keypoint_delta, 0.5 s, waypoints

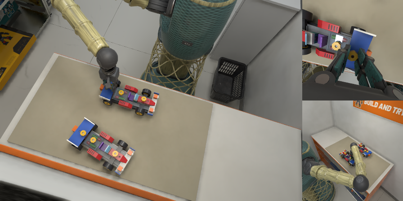R -103 957 504, 0 100 -1, -96 0 28, 22. Base. Camera 1083, 10 91 41, 99 -11 0

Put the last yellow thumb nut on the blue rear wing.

R500508500479500505521500493
